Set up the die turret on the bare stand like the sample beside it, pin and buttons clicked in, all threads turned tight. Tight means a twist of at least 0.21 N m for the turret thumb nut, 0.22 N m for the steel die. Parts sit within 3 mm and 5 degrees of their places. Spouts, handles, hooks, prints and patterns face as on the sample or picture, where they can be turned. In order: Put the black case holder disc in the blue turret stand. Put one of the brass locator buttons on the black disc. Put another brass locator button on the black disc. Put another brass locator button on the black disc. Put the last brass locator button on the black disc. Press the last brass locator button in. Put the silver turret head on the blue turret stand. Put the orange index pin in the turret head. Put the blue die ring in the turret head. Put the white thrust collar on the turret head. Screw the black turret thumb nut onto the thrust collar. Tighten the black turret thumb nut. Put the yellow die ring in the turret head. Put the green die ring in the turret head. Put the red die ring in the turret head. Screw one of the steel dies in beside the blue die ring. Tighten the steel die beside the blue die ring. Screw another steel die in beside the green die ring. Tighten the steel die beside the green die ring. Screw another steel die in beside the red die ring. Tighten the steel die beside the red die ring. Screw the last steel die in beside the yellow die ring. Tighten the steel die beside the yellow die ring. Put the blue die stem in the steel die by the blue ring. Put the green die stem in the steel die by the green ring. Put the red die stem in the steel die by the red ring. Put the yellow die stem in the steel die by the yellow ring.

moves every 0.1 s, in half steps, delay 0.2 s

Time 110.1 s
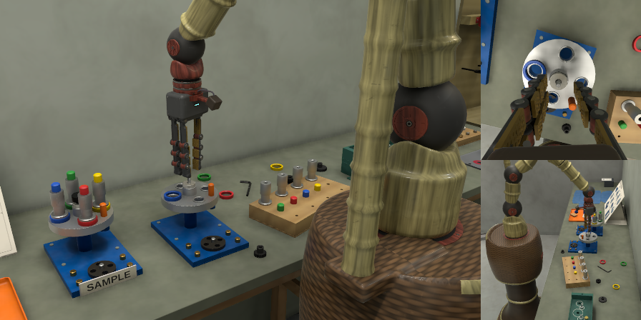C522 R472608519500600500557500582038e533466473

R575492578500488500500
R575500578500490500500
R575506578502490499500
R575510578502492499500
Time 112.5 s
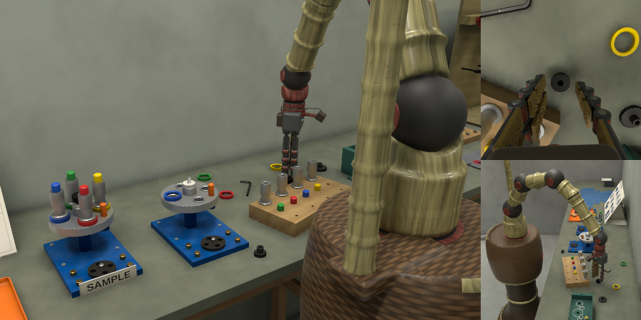C522 R539642591500600499524501597043e556495522

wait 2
R497496495
hold
R497494495
hold
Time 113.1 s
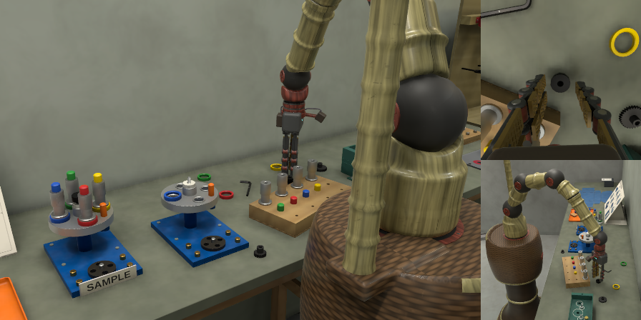C522 R538642590500600500524500597043e556494522

hold
hold
R499504498
R499512498
R499520498
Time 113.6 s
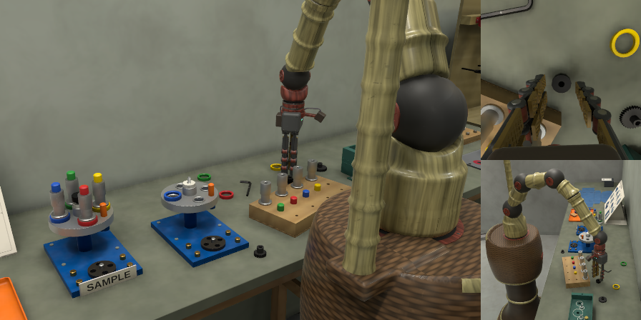C522 R538642590500600500524500597043e555495522

R502524499
R501522497
R501516497
hold
